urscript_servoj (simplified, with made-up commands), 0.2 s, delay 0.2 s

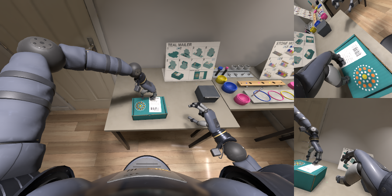R joints -47 39 11 133 1 9 55, 380 -236 143, 65 53 -54, 65 -4 76, 50, tips 15 14 124, 24 79 125, 6 79 125, -10 40 66, -21 39 59. L joints 101 15 -126 85 -57 37 145, 519 -2 90, -1 20 -98, -6 98 20, 39, tips 15 -19 124, 23 -73 125, 6 -73 125, -10 -40 66, -22 -39 59. Torso joints 702. Base. Head 0 53. Camera 124 -1 606, 61 0 -80, 0 -100 0
right: servoj([-0.8198, 0.6820, 0.1875, 2.3130, 0.0201, 0.1651, 0.9541])
right: rq_move(121)
right: set_thumb([0.015, 0.014, 0.124])
right: set_index([0.024, 0.079, 0.125])
right: set_middle([0.006, 0.079, 0.125])
right: set_ring([-0.010, 0.040, 0.066])
right: set_little([-0.021, 0.039, 0.059])
left: servoj([1.7707, 0.2566, -2.1926, 1.4882, -1.0022, 0.6416, 2.5245])
left: rq_move(152)
left: set_thumb([0.015, -0.019, 0.124])
left: set_index([0.023, -0.073, 0.125])
left: set_middle([0.006, -0.073, 0.125])
left: set_ring([-0.010, -0.040, 0.066])
left: set_little([-0.022, -0.039, 0.059])
set_torso([0.702])
set_base([0.000, 0.000, 0.0000])
set_head([-0.0004, 0.9210])

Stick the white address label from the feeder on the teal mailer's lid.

right: servoj([-0.8186, 0.6835, 0.1883, 2.3134, 0.0213, 0.1632, 0.9555])
right: set_middle([0.006, 0.080, 0.125])
right: set_ring([-0.010, 0.040, 0.065])
left: servoj([1.8464, 0.2546, -2.2815, 1.6816, -1.0846, 0.5185, 2.6939])
left: rq_move(146)
left: set_index([0.024, -0.075, 0.125])
left: set_middle([0.006, -0.075, 0.126])
left: set_ring([-0.010, -0.040, 0.065])
left: set_little([-0.022, -0.040, 0.059])
set_torso([0.701])
set_base([0.000, 0.000, -0.0001])
set_head([0.0014, 0.9203])
